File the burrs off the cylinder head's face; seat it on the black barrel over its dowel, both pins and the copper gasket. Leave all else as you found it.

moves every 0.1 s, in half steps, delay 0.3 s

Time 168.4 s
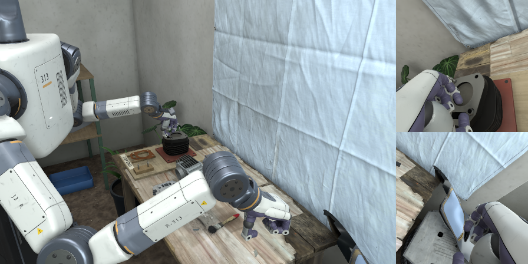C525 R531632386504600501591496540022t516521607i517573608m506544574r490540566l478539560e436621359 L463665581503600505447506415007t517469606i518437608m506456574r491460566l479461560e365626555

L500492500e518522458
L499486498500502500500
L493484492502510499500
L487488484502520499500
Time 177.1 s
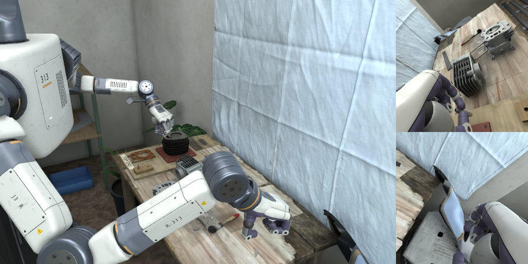C525 R531632386504600501591496540022t516521607i517573608m506544574r490540566l478539560e436621359 L458659567508599492432511572000t518466607i519448608m507456567r490459559l478460553e362600577

L570516564i501505497m500499498r500499498
L555514550l500499498
L534510529m500500498r500499498
L517504514m500500498
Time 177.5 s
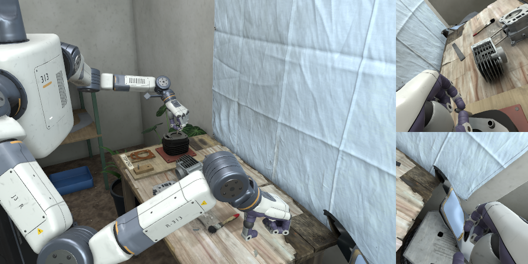C525 R531632386504600501591496540022t516521607i517573608m506544574r490540566l478539560e436621359 L474659582508599491432511572000t518466607i519448608m507456566r490459559l478460553e382600580

Lt500498499i501503498m500500499l501500500
Lm500500502r500501502l501501502
Lm500501503
L499500498502500499500m500501503r500501503l500501502
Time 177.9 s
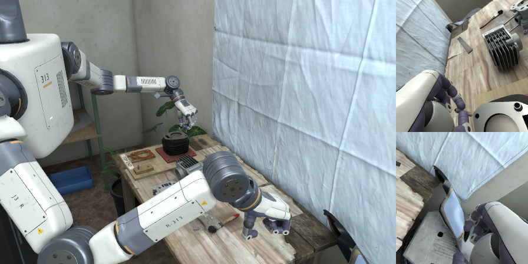C525 R531632386504600501591496540022t516521607i517573608m506544574r490540566l478539560e436621359 L482661589508599491432511572000t518466607i519448608m507455564r490457557l478459551e393602579

L497506495509500495500
L494512494513500491500
L491516491516500487500
L493516492514498488500
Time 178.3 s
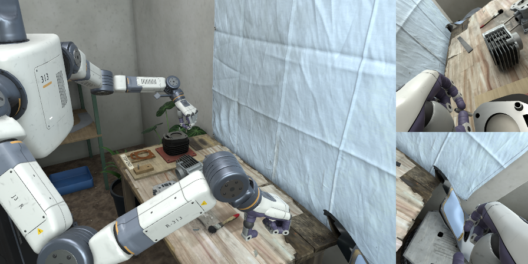C525 R531632386504600501591496540022t516521607i517573608m506544574r490540566l478539560e436621359 L482662589508599492432511573000t518466607i520448608m507456566r490458559l479460553e393602579

L494512494509498491500
L499508498
L502506499
L504506500
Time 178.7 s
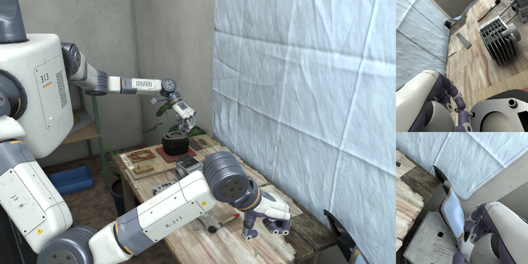C525 R531632386504600502591496540022t516521607i517573608m506544574r490540566l478539560e436621359 L481664588515599502432509573000t518466607i520448608m507456567r490458560l478460554e386603579

L502504499
L500506500r500500499
L497508499
L498510501i500504498
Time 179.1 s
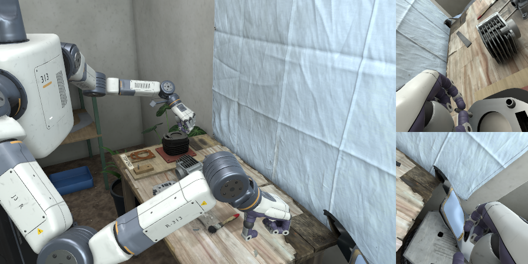C525 R531632386504600501591496540022t516521607i517573608m506544574r490540566l478539560e436621359 L481666588517598503432510573000t518466607i520448608m507456567r490458560l478460554e385604578

L500512500t500497499m500499499
L500514500t500497498l501499499
hold
L500504500
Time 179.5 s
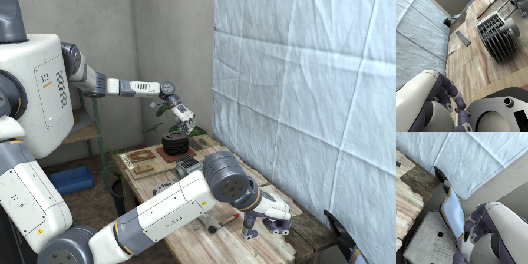C525 R531632386504600501591496540022t516521607i517573608m506544574r490540566l478539560e436621359 L481667588517598503432510573000t518466607i519448608m507456567r490458559l478460554e385605578

hold
Lt500498499i501503498
Lm500501501l500500501
Lt500499500i501502499
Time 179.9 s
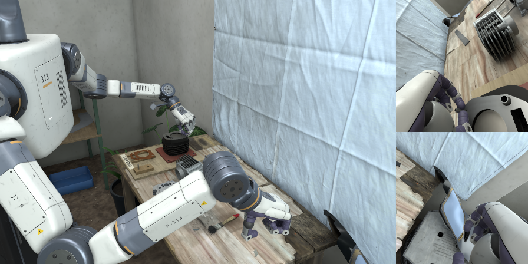C525 R531632386504600501591496540022t516521607i517573608m506544574r490540566l478539560e436621359 L481669588517598503432510573000t518466607i519448608m507455566r490458559l479459553e386606577

Lt500500499i499500500m500499500l500500499
Lt500502500i499498500m500499499l500500499
Lt500505501i499495500
Lt499511500i498486500m500500502r500500502l500500502
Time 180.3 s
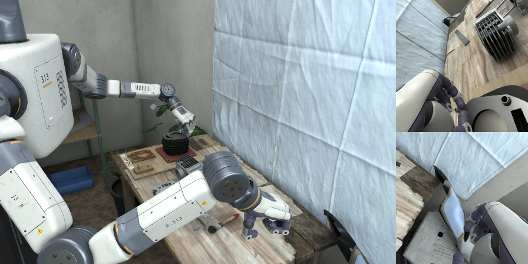C525 R531632386504600501591496540022t516521607i517573608m506544574r490540566l478539560e436621359 L481669588517598503432510573000t518466607i520448608m507456567r490458559l479459553e386606577

Lt499508500r500502503l500500503
Lt500502499m500502505r500502504l500500503
Lm500501505r500502503l500500503
L500498500m499501505r500500502
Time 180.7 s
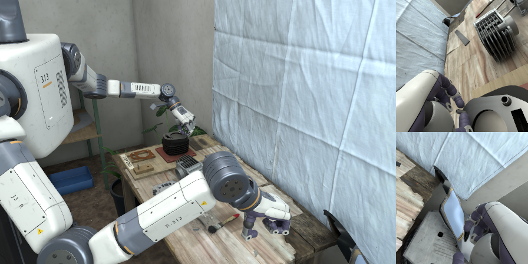C525 R531632386504600501591496540022t516521607i517573608m506544574r490540566l478539560e436621359 L481669588517598503432510573007t518471607i518443608m507455566r490458559l478459553e386606577

L500496500t500499500m499500504r500500502
L500492500l500500501e499488507
L500490500r500500502e498486508
L498484501r500499502l501502502e498488508
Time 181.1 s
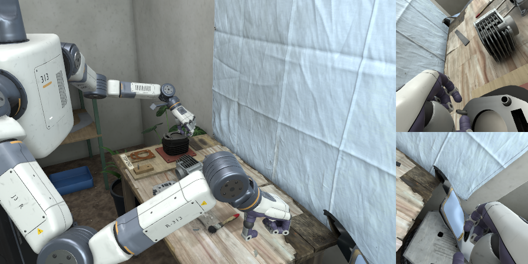C525 R531632386504600501591496540022t516521607i517573608m506544574r490540566l478539560e436621359 L481669588517598503432510573013t518473606i517434608m507457572r490461563l478459557e386606577

L498478501
L491476491
L472480474499502503500
L446484457497502504500
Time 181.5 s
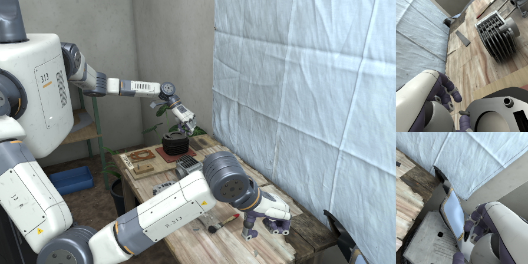C525 R531632386504600501591496540022t516521607i517573608m506544574r490540566l478539560e436621359 L481667588517598503432510573012t518473606i517433608m506457574r490460565l478460558e385604579

L427484442496500505500
L416486430495500503500
L411490426493500504500
L409496427492500507500
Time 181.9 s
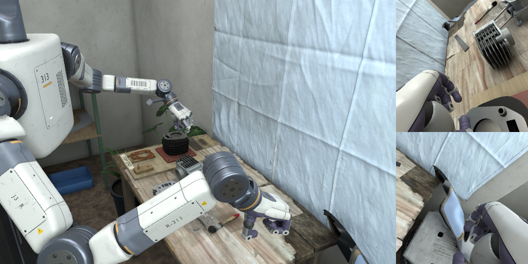C525 R531632386504600502591496540022t516521607i517573608m506544574r490540566l478539560e436621359 L476663583516599503433509573012t517473606i517433608m506457574r490460566l479461559e378600580

L410504428492500507500
L412518428492502507500
L415532428492502507500e430502464
L420548434494502506500e439502463
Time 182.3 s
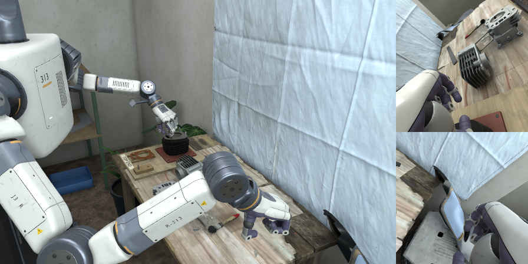C525 R531632386504600502591496540022t516521607i517573608m506544574r490540566l478539560e436621359 L459660569513599499432510573012t517473606i517433608m506457574r490460566l479461559e360598577

L428564439496500505500
L440566449
L455556463496500502500
L473536476
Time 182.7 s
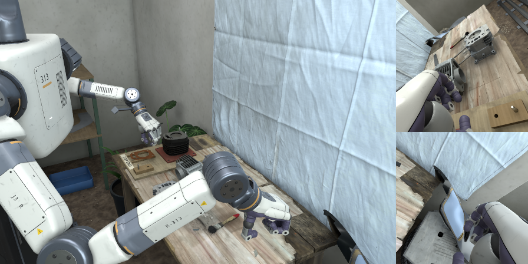C525 R531632386504600502591496540022t516521607i517573608m506544574r490540566l478539560e436621359 L441666555509599494432511573012t517473606i517433608m506457574r490460566l479461559e345599569

L488518491
hold
hold
hold
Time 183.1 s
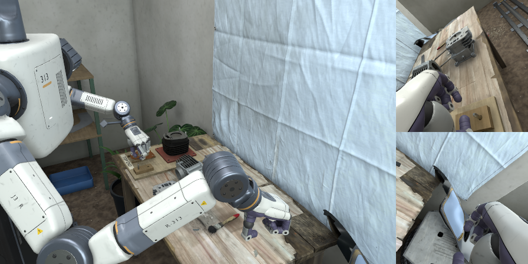C525 R531632386504600501591496540022t516521607i517573608m506544574r490540566l478539560e436621359 L431677546508599492432511573012t517473606i517433608m506457574r490460566l479461559e339602562

L501516502
L503532501
L502540499
L500536500
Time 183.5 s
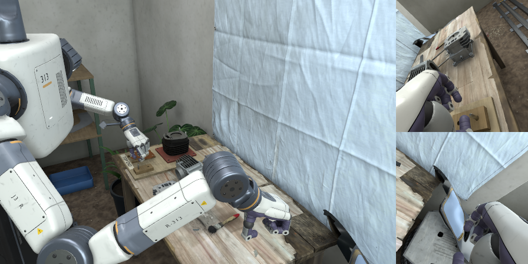C525 R531632386504600501591496540022t516521607i517573608m506544574r490540566l478539560e436621359 L431678546508599492432511573012t517473606i517433608m506457574r490460566l479461559e338602562

L500530500
L500526500
L500516500
hold
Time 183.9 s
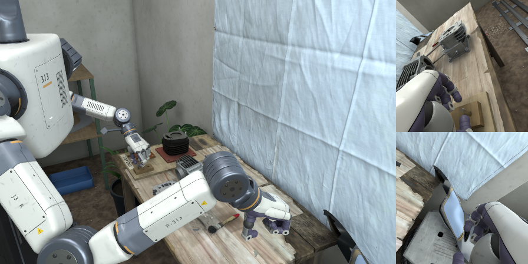C525 R531632386504600501591496540022t516521607i517573608m506544574r490540566l478539560e436621359 L431686546508599492432511573012t517473606i517433608m506457574r490460566l479461559e340606561

hold
hold
Lt500495500i501506499
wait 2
Li500505500
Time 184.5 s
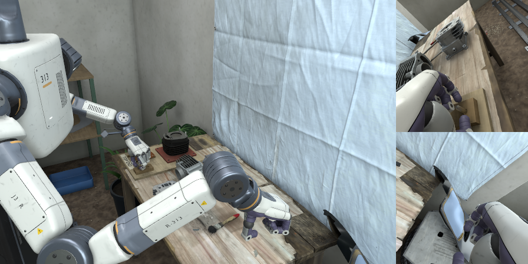C525 R531632386504600501591496540022t516521607i517573608m506544574r490540566l478539560e436621359 L431688546508599492432511573012t517473606i517433608m506457574r490460566l479461559e341608560

Lt500499500i500505500
Lt500503500
Lt500504500i501505500
Li501505500
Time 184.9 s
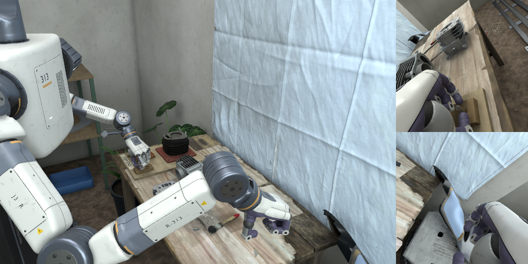C525 R531632386504600501591496540022t516521607i517573608m506544574r490540566l478539560e436621359 L431688546508599492432511573005t518468606i518439608m506457574r490460566l479461559e341608560

Li501505500
Lt500499500i500501500
Lt500496499i500502498m500500499r500500498l500500499
Lt500494498i500503497m501500497r500500497l500500497
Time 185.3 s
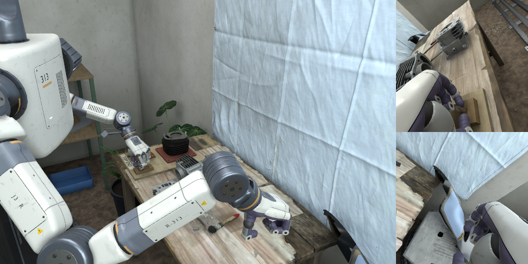C525 R531632386504600501591496540022t516521607i517573608m506544574r490540566l478539560e436621359 L431688546508599492432511573005t517471606i519445608m506457574r490460566l479461559e341608560

Lt501495498i501504497l501500497
Lt501496499i501504499m500500497r500500497
Lt500497499m500500497r500500497l501499498
Li500505498m500500497l500500498
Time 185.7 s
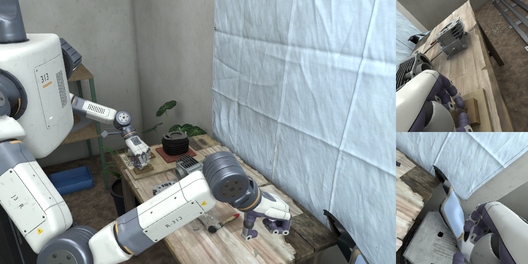C525 R531632386504600501591496540022t516521607i517573608m506544574r490540566l478539560e436621359 L431688546508599492432511573001t518467606i519447607m506457573r490460565l479461558e341608560

Lt499497499i500506497m500500497r500500497l500500498
Lt500498499m500500497r500500497l500500498
Li501505497m500500497l500499498
Lm500500497r499499498
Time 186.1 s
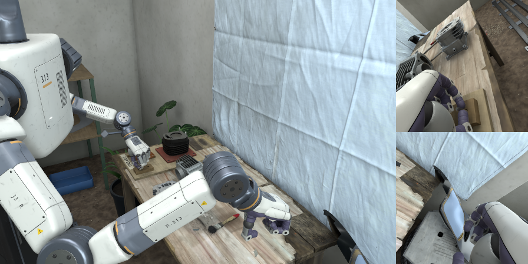C525 R531632386504600501591496540022t516521607i517573608m506544574r490540566l478539560e436621359 L431688546508599492432511573000t518465605i519447608m507457569r490460561l479460555e341608560

Lm500499498l500499499
hold
Li501506497m500499499r500499499l500499499
L498496501m500499499
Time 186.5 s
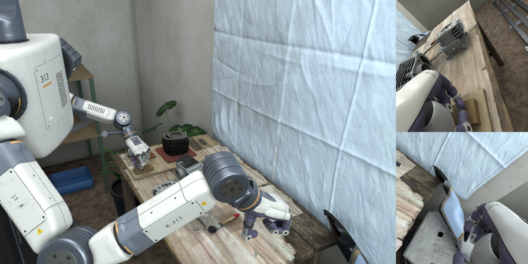C525 R531632386504600501591496540022t516521607i517573608m506544574r490540566l478539560e436621359 L431688546508599492432511573000t518465606i519447608m507456565r490459558l479460553e341608560

L498492501r500499499l500499499
L500488500r500499499
L500484500
L500480500
L500476500
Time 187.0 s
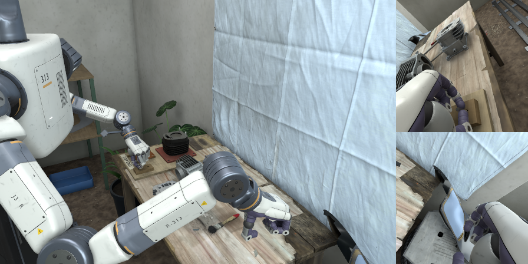C525 R531632386504600501591496540022t516521607i517573608m506544574r490540566l478539560e436621359 L431687546508599492432511573000t518465606i519447608m507455564r490458557l478458552e341607560

L500470500
L503464505
L508456514
L516444530
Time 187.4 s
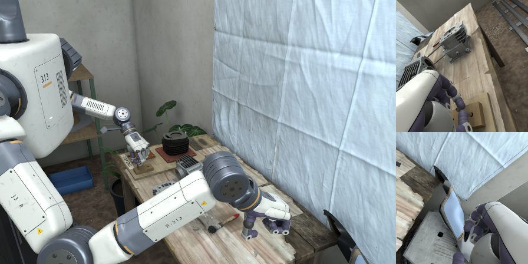C525 R531632386504600501591496540022t516521607i517573608m506544574r490540566l478539560e436621359 L431684546508599492432511573000t518465606i519448608m507455564r490458557l478458551e340605561

L522428540e508490514
L531420552e516494516
L538424564t499497499i501506496m500500499r500499499
L544442576
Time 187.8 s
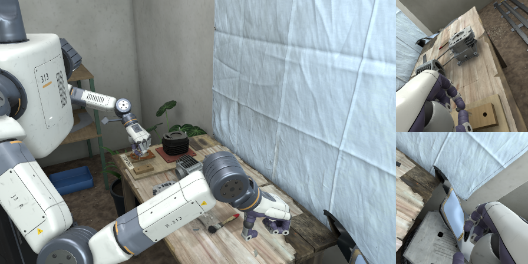C525 R531632386504600501591496540022t516521607i517573608m506544574r490540566l478539560e436621359 L433673550508599492432511573000t518465606i519448608m507455564r490458557l478458551e339601564

L547464586
L551482593
L553494596
L552506595
